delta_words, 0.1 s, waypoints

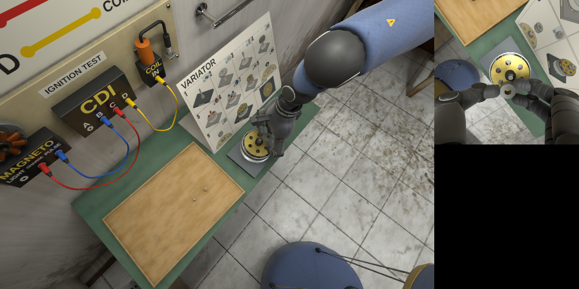R 182 626 288, -2 100 0, -16 0 99, 20, tips 0 -22 158, 15 21 160, -15 20 161. Base. Camera 750, 3 92 39, 100 -4 0

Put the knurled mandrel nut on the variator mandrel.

R right 6 down 2 away 6 tipaway 0 close 14t500505498i500496498m500494498 B500500500
